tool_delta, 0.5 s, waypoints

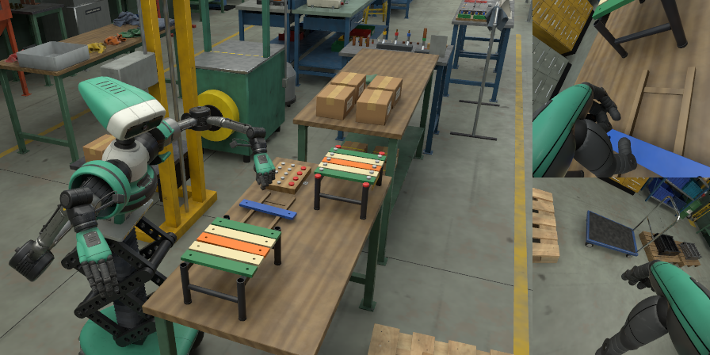R -432 873 1063, 0 100 1, 52 0 -85, 96, tips 15 -12 123, 21 106 124, 4 106 125, -13 107 122, -28 104 102. L -38 1042 1817, 0 100 -1, -30 1 95, 15, tips 17 -25 106, 17 -67 107, 6 -43 74, -10 -40 66, -22 -39 59. Base. Camera 1179, -1 48 88, 100 2 0

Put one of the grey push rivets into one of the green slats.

R500500500 L404667539500500472499t501499500i500499501m500500500r500500501l500500500 B500500500
